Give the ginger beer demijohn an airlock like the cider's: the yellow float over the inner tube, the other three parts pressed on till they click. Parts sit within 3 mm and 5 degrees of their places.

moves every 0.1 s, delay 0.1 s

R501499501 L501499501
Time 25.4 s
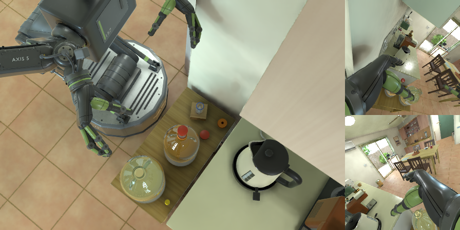C572 R466702307581541459461486409096t515488623i521606624m504606625r487607622l472604602e362688343 L498701372473544414404490525096t515512623i521394624m504394625r487393622l472396602e537714464

L499493502
L495484504
L492476506
L491471507
L490466507
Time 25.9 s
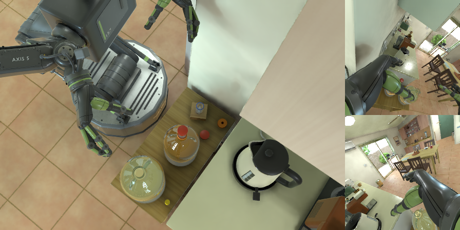C572 R466702307581541459461486409096t515488623i521606624m504606625r487607622l472604602e362688343 L496694374473544414404491525096t515512623i521394624m504394625r487393622l472396602e535710464

L489461508
L488461508
L489464508
L492469507
L495475505
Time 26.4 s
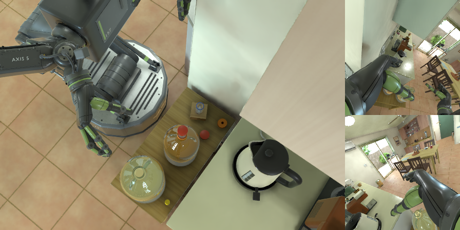C572 R466702307581541459461486409096t515488623i521606624m504606625r487607622l472604602e362688343 L489676377473544414404491525096t515512623i521394624m504394625r487393622l472396602e528696462

L497484503
L499494502
hold
L502500501
hold
hold
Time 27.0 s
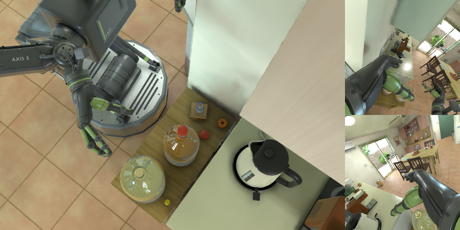C572 R466702307581541459461486409096t515488623i521606624m504606625r487607622l472604602e362688343 L487669378473544414404491525096t515512623i521394624m504394625r487393622l472396602e525692462

hold
L503499501
hold
hold
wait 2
R501503501e500504500 L501503501e501505498
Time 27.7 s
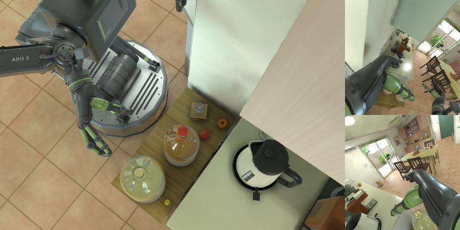C572 R466702307581541459461486409096t515488623i521606624m504606625r487607622l472604602e362688343 L488669379473544414404491525096t515512623i521394624m504394625r487393622l472396602e525692463

R501509501e500510500 L501509501e501511499
R501515500e500516500 L501516501e500517500
R501520501e500520500 L501521501e501521501
R501525501e500522498 L502525501e502524501
R501524501e500522498 L502524501e502523501
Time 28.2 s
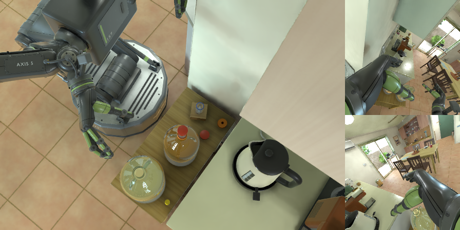C572 R466708307581541459461486409096t515488623i521606624m504606625r487607622l472604602e362694343 L488676379473544414404491525096t515512623i521394624m504394625r487393622l472396602e525699462

R502521500e500520500 L501521500e501521500
R502519501e500520500 L501519501e500521500
R501519501e500521500 L501520501e500521500
R501520501e500521500 L501520501e500521500
R501520500e500521500 L501520500e500521500
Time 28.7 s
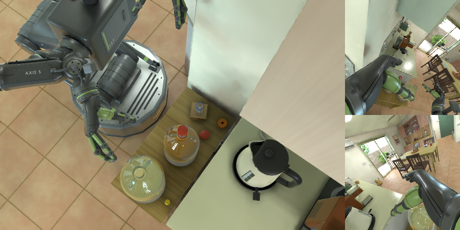C572 R466722307581541459461486409096t515488623i521606624m504606625r487607622l472604602e362706342 L488689379473544414404491525096t515512623i521394624m504394625r487393622l472396602e526711462

R501520500e500521501 L502520500e500521500
R501520501e500521500 L502520501e500522501
R501520501e500521500 L501520501e501521501
R501519501e500520500 L501520501e500521500
R501519500e500520500 L501520501e500521500
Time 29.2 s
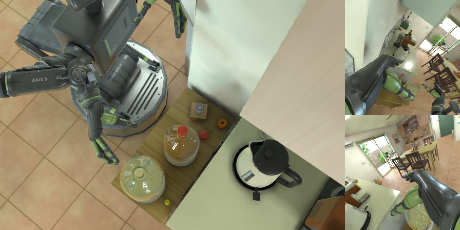C572 R466734307581541459461486409096t515488623i521606624m504606625r487607622l472604602e362718342 L488701379473544414404491525096t515512623i521394624m504394625r487393622l472396602e526722462

R501519500e500520500 L501519501e500520500
R502515501e500519501 L502515500e499518500
R502509501e500515502 L502509500e498514500
L501504501
hold
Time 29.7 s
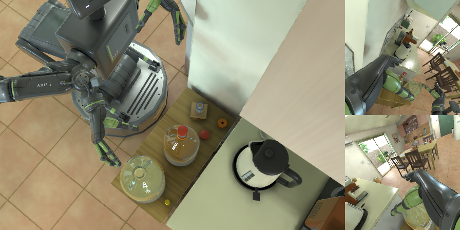C572 R466741307581541459461486409096t515488623i521606624m504606625r487607622l472604602e362728343 L488709378473544414404491525096t515512623i521394624m504394625r487393622l472396602e525732462

hold
R501501500
hold
B499499501
B494495505
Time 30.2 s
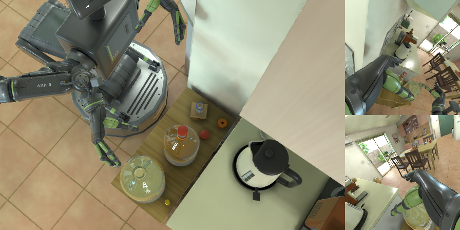C572 R466742307581541459461486409096t515488623i521606624m504606625r487607622l472604602e362728343 L488709379474544414404491525096t515512623i521394624m504394625r487393622l472396602e525732462

B485488512
B475480521
B466473529
B460467535
B455463538
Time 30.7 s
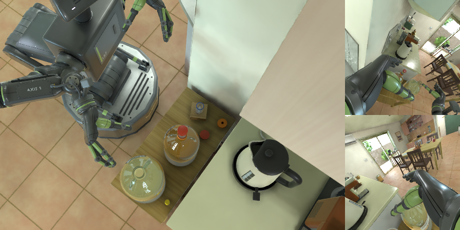C572 R460742308584541465467486407096t515488623i521606624m504606625r487607622l472604602e355728337 L477709380480544413402490518096t515512623i521394624m504394625r487393622l472396602e511732466

B452461541
B452460542
B454461540
B457464537
B462469532
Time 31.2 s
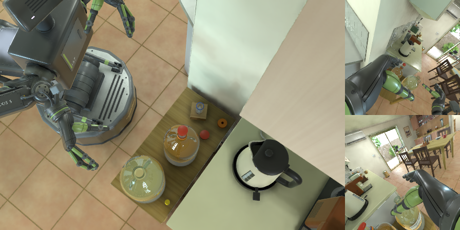C572 R445742306589540478482486403096t515488623i521606624m504606625r487607622l472604602e338728319 L451709381494544411400491503096t515512623i521394624m504394625r487393622l472396602e472732470

B470476526
B478483519
B488491511
hold
hold
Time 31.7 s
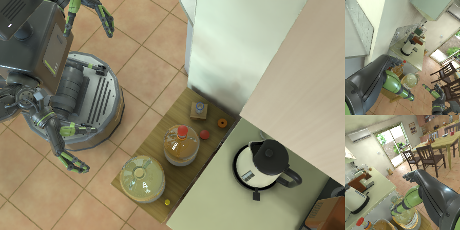C572 R439742305590540485490486401096t515488623i521606624m504606625r487607622l472604602e331728308 L439709379500544410401491495096t515512623i521394624m504394625r487393622l472396602e450733471

hold
hold
hold
L501499500499500500500
L502500501
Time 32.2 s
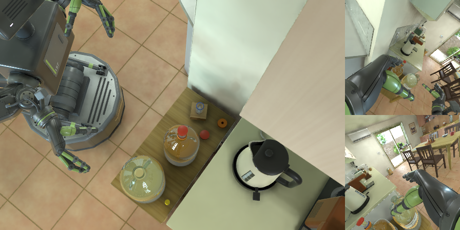C572 R439742305590540485489486402096t515488623i521606624m504606625r487607622l472604602e330728308 L439709380500544410401491495096t515512623i521394624m504394625r487393622l472396602e450732470

hold
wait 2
Rm500499500
Ri498500500m500488501r500494501l500499500
Ri496500500m500457488r500467498l502482507
Ri495500500m502442464r502439474l505451500
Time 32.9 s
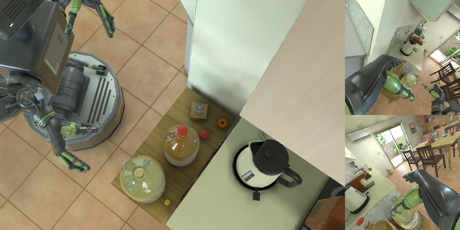C572 R439742305590541485489486402096t515488623i520606624m504598626r487602622l472603603e330728308 L439709380500544410401491495096t515512623i521394624m504394625r487393622l472396602e450733471

Rm502457455r502446453l507438474
Ri498500500m502481466r504471452l505457454
Rr502493474l503486462
Rm500498493r500499492l501500481
Rm500500495r500500494l501501493
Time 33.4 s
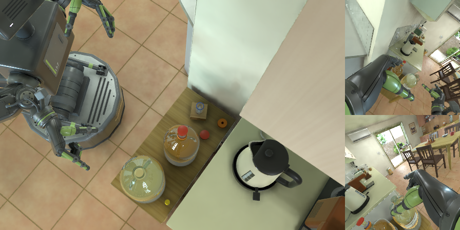C572 R439742305590541485489486402071t515488623i515605624m506543578r490540571l478539565e330728308 L439709380500544410401491495096t515512623i521394624m504394625r487393622l472396602e450733471

R501501500500498500500t500510501i500490501m500500497
R501503497501495500500t500512501i500489501
R501506495502492500500t500514501i500487501r500500499
R502508493503489499500t500512500i500487500
R503511493503486498500t500509500i500493500
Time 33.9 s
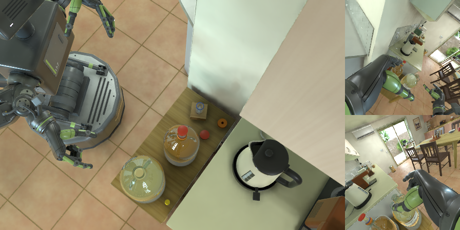C572 R440744304591540494499488401051t515502624i515592625m506543574r490540566l479539560e328735304 L439709380500544410401491495096t515512623i521394624m504394625r487393622l472396602e450733471

R504514493503484497500t500509500i500491500m500500499r500500499l500500499
R507517495503483496500t500503500i500496500m501500500r500501500l500499500
R510520498502483494500t500507500i500492500l500500499
R513523501502484493500t501519498i501481498m500500497r500501498l500500498
R515525504503484492500t500503500i500497500m499500500r500499500l500501500
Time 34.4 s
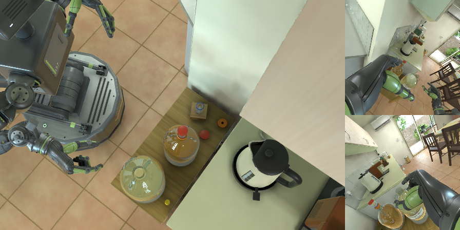C572 R443752302591532525529492405033t515513624i516579625m507543574r490541566l479539559e323759294 L439709380500544410401491495096t515512623i521394624m504394625r487393622l472396602e450733471

R519528508503484492500t499495500i499507500r500499501l500500501
R523531515502485492500t499490501m500500502
R528532523501486493500
R532530530500488495500
R534527534499492497500
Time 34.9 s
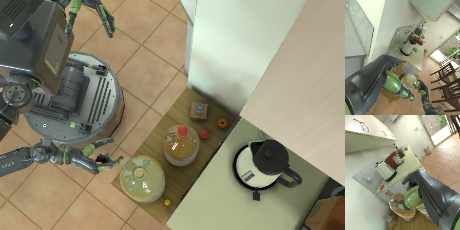C572 R455768311584517551553489416035t515512625i515581625m506543574r490540566l478539559e328771288 L439709380500544410401491495096t515512623i521394624m504394625r487393622l472396602e450733471

R534523537499495499500
R535519538498498501500
R536517538498500502500
R536516537497501503500
R537515537497502505500
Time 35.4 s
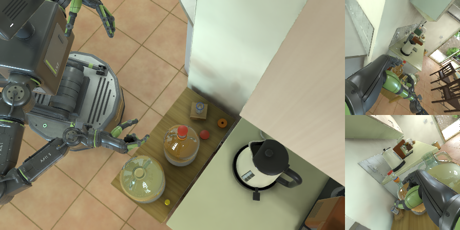C572 R474779331580519556559487420036t515512625i515582625m506543574r490540566l478539559e358780279 L440709380500544410401491495096t515512623i521394624m504394625r487393622l472396602e450733471

R538514537497503506500
R538514537496503508500e570506516
R539514536495504509500
R539513535495504510500
R540515533495505511500
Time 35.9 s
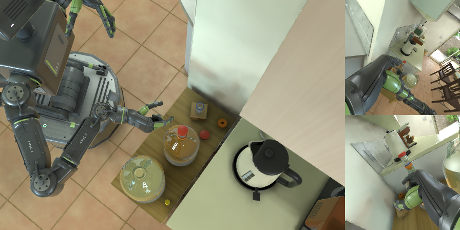C572 R495788351580534550556489418036t515512625i515582625m506543574r490540566l478539559e396785285 L440709380500544410401490495096t515512623i521394624m504394625r487393622l472396602e450733471

R542517529495505512500e553497536
R543519525495505512500e547493538
R543520520495505512500
R543523514495505513500
R541524507496505512500
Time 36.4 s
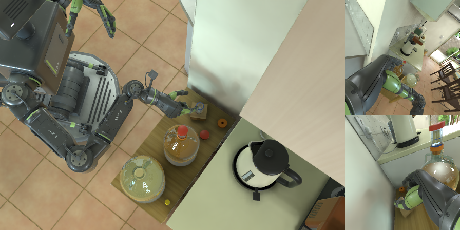C572 R518800364573556538550493414036t515512625i515582625m506543574r490540566l478539559e423784305 L440709380500544410401490495096t515512623i521394624m504394625r487393622l472396602e450733471

R538526500497504511500e521500530
R536529493497503511500e517502528
R533529488498502510500e514504525
R529531484498502509500
R524531481498502508500
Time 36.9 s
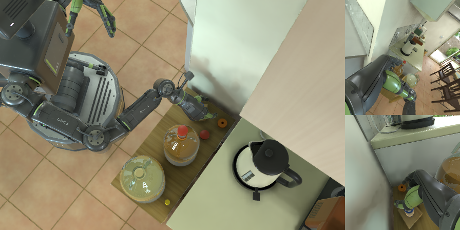C572 R536814362563571531546498411036t515512625i515582625m506543574r490540566l478539559e435785322 L440709380500543410401490495096t515512623i521394624m504394625r487393622l472396602e451732471

R519528481499501506500
R514523483499501505500
R510519486499501504500
R506512490499500502500
R503505495
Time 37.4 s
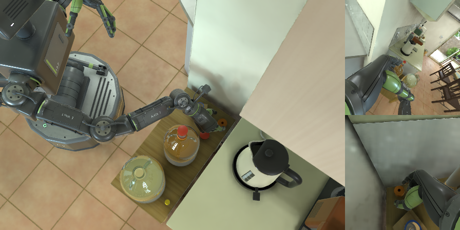C572 R547830353553580528544502410036t515512625i515582625m506543574r490540566l478539559e439790332 L440709380500543410401490495096t515512623i521394624m504394625r487393622l472396602e450732471

R500500498500500500500
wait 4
R499498500
R499497500
hold
hold
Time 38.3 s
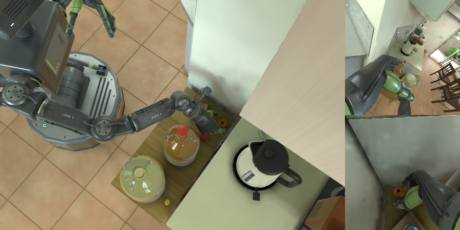C572 R547831352553580528544502410036t515512625i515582625m506543574r490540566l478539559e439790332 L440709380500543410401490495096t515512623i521394624m504394625r487393622l472396602e450732471

hold
R503505500
R506510499
R506511501
R504508501
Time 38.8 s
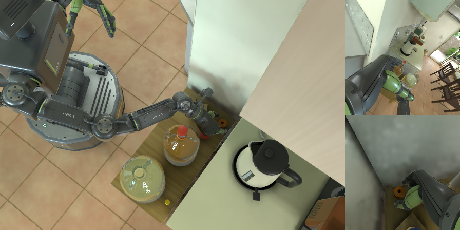C572 R549834352553580528544502410036t515512625i515582625m506543574r490540566l478539559e440791334 L440709380500543410401490495096t515512623i521394624m504394625r487393622l472396602e450732471

R502504501
hold
hold
Rt500507499i500495500
hold
Rt500506500i500495500
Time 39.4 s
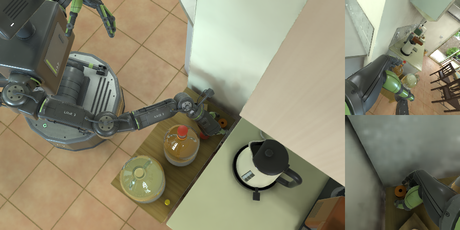C572 R550836352553580528544502410034t515513625i515581625m506543574r490540566l478539559e440792337 L440709380500543410401490495096t515512623i521394624m504394625r487393622l472396602e450732471

Rt500504500i500495500
hold
Rt500503500i500496500
Rt500503500i500496500
Rt500503500i500496500
Rt501500500i500499500
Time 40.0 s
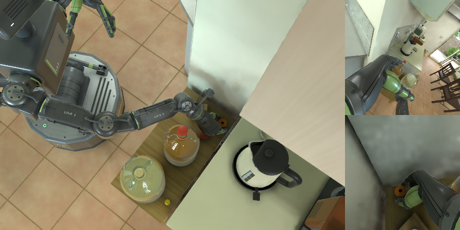C572 R550836352553580528544502410021t515521624i515572625m506543574r490540566l478539559e440792337 L440709380500543410401490495096t515512623i521394624m504394625r487393622l472396602e450732471

Rt501507499i501493499m500500499r500501499l500500499
Rt501515497i502486497m500500497r500500497l501500497
Rt501520495i502481495
Rm500500497r500500497l501501497
Rt501520495i502480495m500500497r500500497l501501498
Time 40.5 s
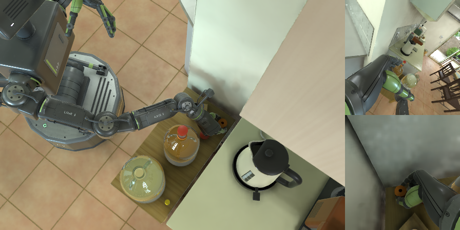C572 R550836352553580528544502410019t515523624i515571625m506543572r490540564l479539557e440792337 L440709380500543410401490495096t515512623i521394624m504394625r487393622l472396602e450732471

Ri503480495m500500497r500500497l500500498
Rm500500497r500500497l500500498
Rm500500497r500500497l500500498
R499497500
R499487500500501500500t502520495m500500497r500501498l500501498
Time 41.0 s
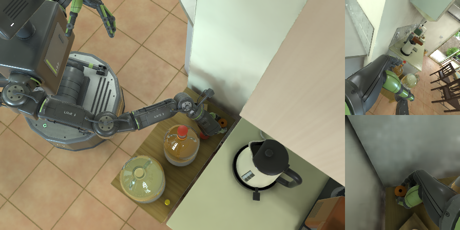C572 R550836352553580528544502410019t515523624i515570625m506543567r490540559l479540553e440792337 L440709380500543410401490495096t515512623i521394624m504394625r487393622l472396602e450732471

R498476500500501501500
R495466500498501502500e501480495
R492460500497502503500m500501498r499501499l500501499e502475496
R491453497497502503500e500475495
R490449494497502503500e499473496 Le500499500
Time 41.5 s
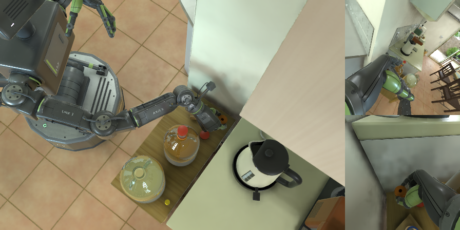C572 R547820352551582524542500409019t515523624i515570625m506544563r490541557l478541551e441785335 L440709380500543410401490495096t515512623i521394624m504394625r487393622l472396602e450733471

R489447490496502503500m500501500r500501499e498472495
R489447487496502503500e498472497
R489447483497502503500e494472495
R488448479498502502500
R487451475498502501500
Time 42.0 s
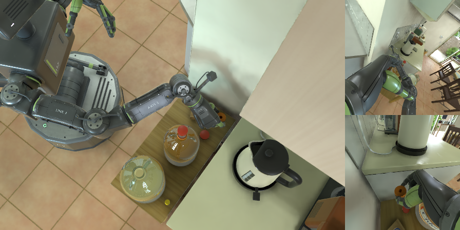C572 R541792344548586517539497408019t515523624i515570625m506545563r490542556l478542551e439769332 L440709380500543410401490495096t515512623i521394624m504394625r487393622l472396602e450732471

R485453473499502500500
R482456470500502500500
R478460468500503499500
R473465466500503499500e481484473
R469469466501504498500
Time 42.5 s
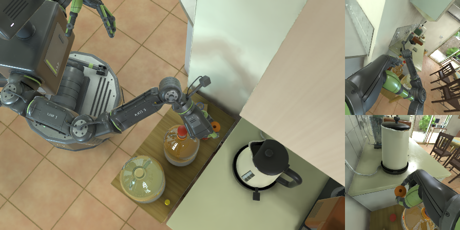C572 R532769328549586514534495406019t515523624i515570625m506545563r490542556l478542551e433759323 L440709380500543410401490495096t515512623i521394624m504394625r487393622l472396602e450732471

R464473467502504498500
R460477469502504498500
R456482470502504498500
R454487472502505498500e466500467
R452491474502505499500
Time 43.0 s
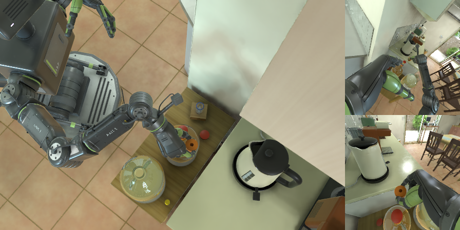C572 R513757312553584513528497404019t515523624i515570625m506545563r490542556l478542551e419755305 L440709380500544410401490495096t515512623i521394624m504394625r487393622l472396602e450733471

R451494476502504499500
R450497478502504498500
R450500479502505498500
R451503480502505499500
R455506482501504499500e461510482
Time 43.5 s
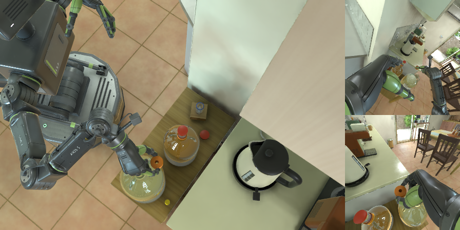C572 R484755296558581510518500402019t515523624i515570625m506545563r490542556l478542551e398760289 L440709379500544410401490495096t515512623i521394624m504394625r487393622l472396602e450733471

R461508484501504499500
R467509487501503500500
R474508491501503500500
R480506494
R490503497
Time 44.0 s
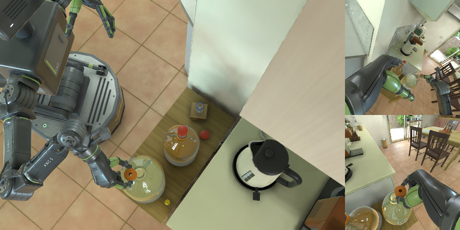C572 R465760289560580508511501401019t515523624i515570625m506545563r490542556l478542551e380766281 L440709379500544410401491495096t515512623i521394624m504394625r487393622l472396602e450733471

R497501499
hold
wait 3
R501498501
R501498502
hold
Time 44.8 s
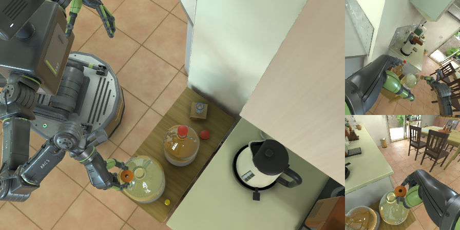C572 R463761288560580508511501401019t515523624i515570625m506545563r490542556l478542551e377767281 L440709380500544410401491495096t515512623i521394624m504394625r487393622l472396602e450733471

R500499501
hold
hold
R510500506
R520500511
R521502511
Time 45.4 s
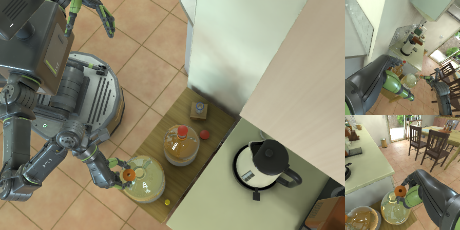C572 R466761289560580508511501401019t515523624i515570625m506545563r490542556l478542551e379766281 L439709379500544410401491495096t515512623i521394624m504394625r487393622l472396602e450733471

R515504508
R507503504
hold
hold
hold
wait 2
